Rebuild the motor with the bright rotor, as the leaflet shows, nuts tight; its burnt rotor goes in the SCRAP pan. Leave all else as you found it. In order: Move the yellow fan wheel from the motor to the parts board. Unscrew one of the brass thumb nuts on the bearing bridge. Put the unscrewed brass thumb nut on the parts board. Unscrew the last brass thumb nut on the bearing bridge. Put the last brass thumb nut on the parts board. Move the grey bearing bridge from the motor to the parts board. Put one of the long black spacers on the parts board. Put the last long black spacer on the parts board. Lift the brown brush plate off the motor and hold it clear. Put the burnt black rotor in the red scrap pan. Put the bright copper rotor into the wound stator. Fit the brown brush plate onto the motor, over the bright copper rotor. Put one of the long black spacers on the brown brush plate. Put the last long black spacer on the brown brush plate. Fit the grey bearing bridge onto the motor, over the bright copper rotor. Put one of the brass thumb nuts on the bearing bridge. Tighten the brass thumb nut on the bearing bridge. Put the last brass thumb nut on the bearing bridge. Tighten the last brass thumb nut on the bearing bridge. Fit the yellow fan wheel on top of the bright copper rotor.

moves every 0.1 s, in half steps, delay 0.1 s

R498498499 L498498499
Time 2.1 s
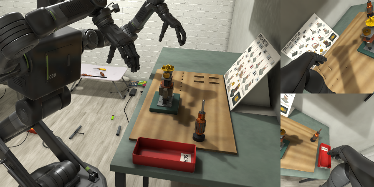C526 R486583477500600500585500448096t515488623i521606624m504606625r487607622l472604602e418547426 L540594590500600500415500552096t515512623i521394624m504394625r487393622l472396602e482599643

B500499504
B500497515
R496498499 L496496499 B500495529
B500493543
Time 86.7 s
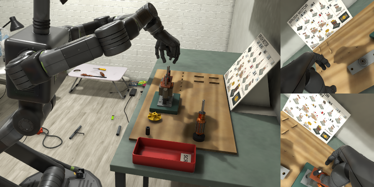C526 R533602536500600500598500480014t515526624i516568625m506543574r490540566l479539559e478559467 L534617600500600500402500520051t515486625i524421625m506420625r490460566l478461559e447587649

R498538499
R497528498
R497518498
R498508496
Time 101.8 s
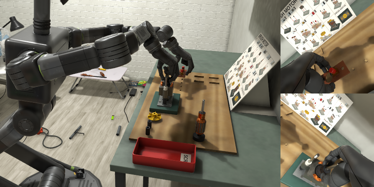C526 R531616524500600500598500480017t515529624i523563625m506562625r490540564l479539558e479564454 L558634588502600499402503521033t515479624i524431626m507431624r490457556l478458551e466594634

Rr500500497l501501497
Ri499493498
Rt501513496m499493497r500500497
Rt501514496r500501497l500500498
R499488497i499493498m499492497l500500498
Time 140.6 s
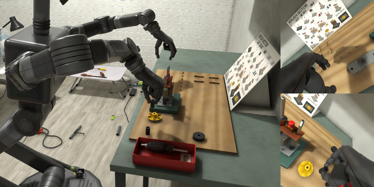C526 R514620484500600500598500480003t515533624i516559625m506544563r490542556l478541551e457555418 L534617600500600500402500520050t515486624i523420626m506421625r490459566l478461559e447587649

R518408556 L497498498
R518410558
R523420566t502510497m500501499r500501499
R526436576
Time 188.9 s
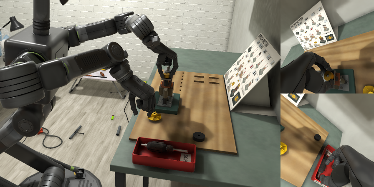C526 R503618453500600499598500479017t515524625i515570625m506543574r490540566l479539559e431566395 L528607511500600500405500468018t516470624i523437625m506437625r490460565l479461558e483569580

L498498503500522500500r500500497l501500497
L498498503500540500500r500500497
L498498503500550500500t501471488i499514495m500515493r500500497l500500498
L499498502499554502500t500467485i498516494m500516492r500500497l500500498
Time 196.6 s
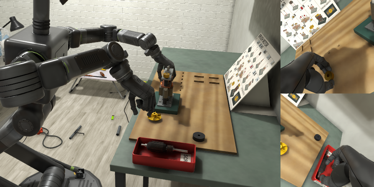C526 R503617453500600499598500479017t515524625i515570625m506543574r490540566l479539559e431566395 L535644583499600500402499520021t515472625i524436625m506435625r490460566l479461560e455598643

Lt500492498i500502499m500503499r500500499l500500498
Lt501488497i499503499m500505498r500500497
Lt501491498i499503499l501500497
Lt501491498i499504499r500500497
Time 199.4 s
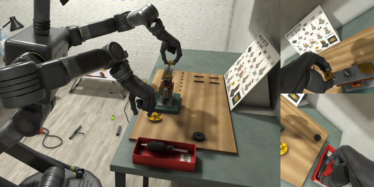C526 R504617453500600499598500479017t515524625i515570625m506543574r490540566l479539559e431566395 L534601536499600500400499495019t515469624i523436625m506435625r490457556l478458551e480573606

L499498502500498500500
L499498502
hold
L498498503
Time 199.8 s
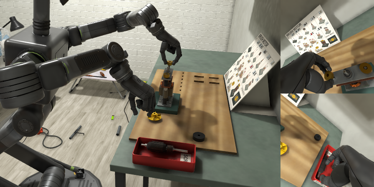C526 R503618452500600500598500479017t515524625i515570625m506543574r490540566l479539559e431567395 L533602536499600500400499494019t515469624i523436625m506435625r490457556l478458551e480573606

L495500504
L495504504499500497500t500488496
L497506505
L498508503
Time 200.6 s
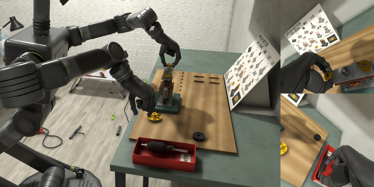C526 R503618453500600499598500479017t515524625i515570625m506543574r490540566l479539559e431566395 L533605536500600500400500494019t515470624i523436625m506435625r490457556l478458551e480575607

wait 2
L498498503t500494499i500503500m500503499
Lt499500500i500501500m500501500
Lt500501500i500499500m500499500
Lt500501500i500498500m500498500
Lt500502500i500497500m500497500
Lt500502500i500497500m500497500
hold
Lt500502500r500501502l500501501
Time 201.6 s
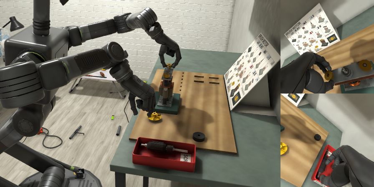C526 R503618453500600499598500479017t515524625i515570625m506543574r490540566l479539559e431566395 L533605536500600500400500494026t515473624i524433625m506432625r490457556l478458551e480576607

Li500499500r500502506l501502505
Lr500501504l500501504
L494498491t500501500i500499500r500502506l500501503
L486496471r500501505l500500502
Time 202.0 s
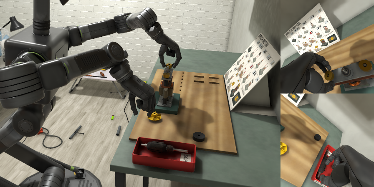C526 R503618453500600499598500479017t515524625i515570625m506543574r490540566l479539559e431566395 L533605536500600500400500494028t515475624i524432625m506431625r490458561l478460555e480576607

L495496468
L524496482m501501499l501500502
L534498521m501502499r500500501
L516500566l500500502
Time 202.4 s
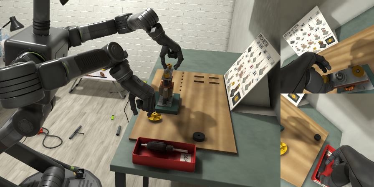C526 R503618452500600500598500479017t515524625i515570625m506543574r490540566l479539559e431566395 L535605531500600500400500494029t515475624i524431625m506431625r490459565l478460557e482575602

L487498573
L462498549t493497500e480496547
L461498493t495495499
L479498438t499499500
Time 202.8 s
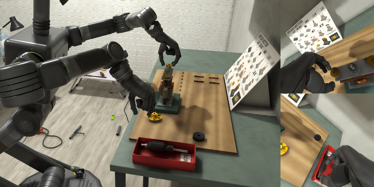C526 R503617453500600499598500479017t515524625i515570625m506543574r490540566l479539559e431566395 L532605542500600500400500494030t515476624i524431625m507431625r490460566l478460559e478576612

L510500429
L532500456t501500500l501501501
L534498511
L516498566
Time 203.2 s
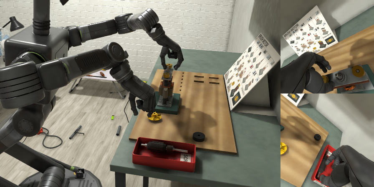C526 R504618452500600500598500479017t515524625i515570625m506543574r490540566l479539559e431566395 L535605531500600500400500494030t515476624i524431625m507430625r490460566l479461559e481575602

L487498576
L462498549
L462498491t496495499e497492505
L481498436t499499500
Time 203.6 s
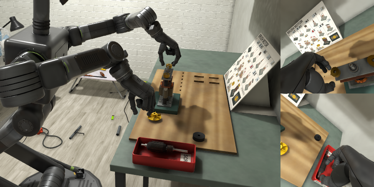C526 R503617453500600499598500479017t515524625i515570625m506543574r490540566l479539559e431566395 L532605542500600499400500494031t515476624i524431625m507431625r490460566l479461560e478577612

L508498428
L532498456
L535498512
L517498567
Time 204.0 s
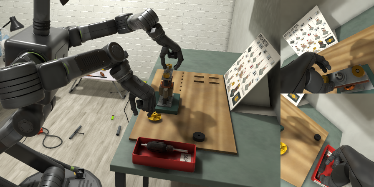C526 R503618452500600500598500479017t515524625i515570625m506543574r490540566l479539559e431566395 L535605531500600500400500494030t515476624i524431625m507430625r490460566l479461560e482575602

L487498576
L462500549e481498545
L461500490t496495499
L481498436t499498500
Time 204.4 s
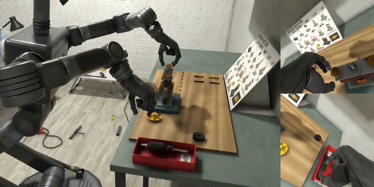C526 R503617453500600499598500479017t515524625i515570625m506543574r490540566l479539559e431566395 L532605542500600500400500494031t515477625i524431625m507431625r490460566l479461560e478576612

L508498428t500499500
L533498459t501500500
L535498512
L516498566
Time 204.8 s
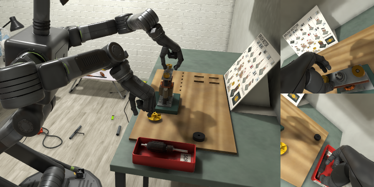C526 R503618452500600500598500479017t515524625i515570625m506543574r490540566l479539559e431566395 L535605531500600500400500494030t515475624i524431625m507430625r490460566l479461560e482575602

L485498575
L463498547t493496499e481498545
L461498490t496495499
L481498436t499499500
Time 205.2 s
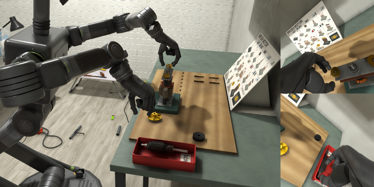C526 R503617453500600499598500479017t515524625i515570625m506543574r490540566l479539559e431566395 L532605542500600500400500494030t515476624i524431625m507431625r490460566l479461560e478577612

L510500429
L533500455
L534498511
L516498566
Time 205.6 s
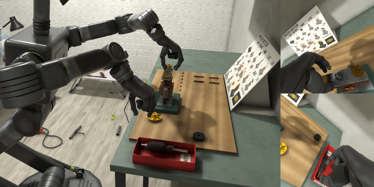C526 R503618452500600500598500479017t515524625i515570625m506543574r490540566l479539559e431566395 L536605532500600500400500494030t515476624i524431625m507431625r490460566l479461560e482576603

L487498576e477502562
L462498549
L460498492t496495499
L481500436t499498500
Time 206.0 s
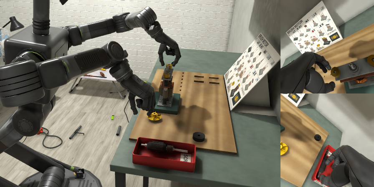C526 R503617453500600499598500479017t515524625i515570625m506543574r490540566l479539559e431566395 L532605542500600499400500494031t515477625i524431625m507431625r490460566l479461560e478576612

L511498427
L535498456t501500500
L533498512
L516498566
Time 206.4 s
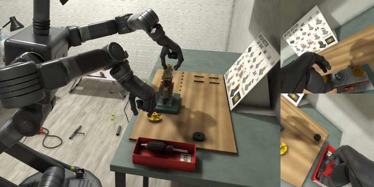C526 R503618452500600500598500479017t515524625i515570625m506543574r490540566l479539559e431566395 L535605531500600500400500494030t515475624i524431625m507430625r490460566l479461560e482575602

L499498577e480504559
L498498552t493497499
Lt495493499
Lt499498500
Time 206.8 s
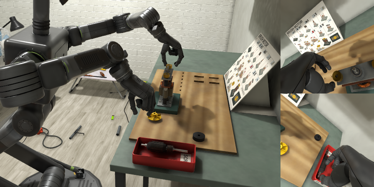C526 R503617453500600499598500479017t515524625i515570625m506543574r490540566l479539559e431566395 L536606542500600500400500494031t515477624i524431625m507431625r490460566l479461560e479576611

hold
hold
hold
L497498505
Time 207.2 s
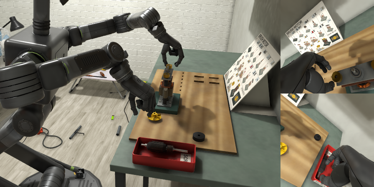C526 R503618452500600500598500479017t515524625i515570625m506543574r490540566l479539559e431566395 L536605542500600500400500494030t514475624i524431625m507431625r490460566l479461560e479576611

hold
hold
hold
R501504513 L474498499
R505510528 L453498490
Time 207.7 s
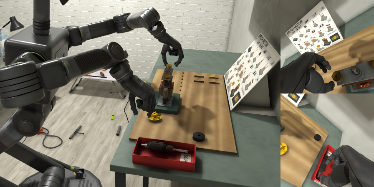C526 R503618453500600499598500479017t515524625i515570625m506543574r490540566l479539559e431566395 L536606542500600500400500494030t514475624i524431625m507431625r490460566l479461560e479576611

R512518549 L466498458
R518526566 L494498431
R523534576 L522500440
R525538580e582478565 L538498480i500504500
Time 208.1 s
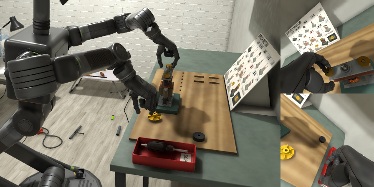C526 R506622462500600499598500479017t515524625i515570625m506543574r490540566l479539559e440563400 L531606535500600500400500493033t514475624i524428626m506427626r490460566l479461560e480576606

R525538587e581482572 L526498540i500501500
R526536590e578492574 L502498576
R522534585e568502570 L473500564
R521530572e554506563 L460498523t494495499e486494527
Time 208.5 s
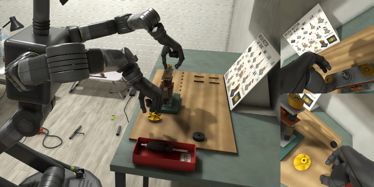C526 R512630479500600499598500479017t515524625i515570625m506543574r490540566l479539559e457559415 L535606538500600500400500494034t520480625i524431625m507431625r490460566l479461560e480577608

R515522549 L469498460t499498499
R509512530 L492496422
R502506511 L521500434t501500500
R499500502 L537498477
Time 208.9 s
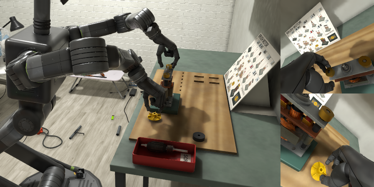C526 R516636491500600499598500479017t515524625i515570625m506543574r490540566l479539559e466560426 L531606535500600500400500493032t515475624i524428626m506428626r490460566l479461560e480575606

L526498540
L502498576
L473498564e478500557
L460498523t494494499
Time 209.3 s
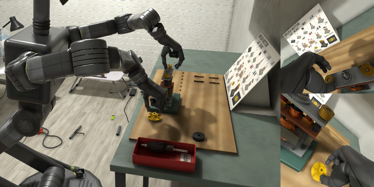C526 R516636491500600500598500479017t515524625i515570625m506543574r490540566l479539559e467561426 L535606538500600500400500494035t520481625i524431625m507431625r490460566l479461560e480577608

L468498461t498498500
L493498425
L522498435
L537498477
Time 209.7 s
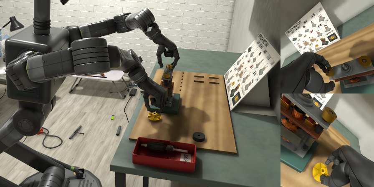C526 R517636492500600499598500479017t515524625i515570625m506543574r490540566l479539559e467561426 L532606533500600500400500493032t515476625i524430626m506427626r490460566l479461560e481575604

L527498538
L502500576
L472500563e478500557
R499498504 L457500524t494494499e487496530
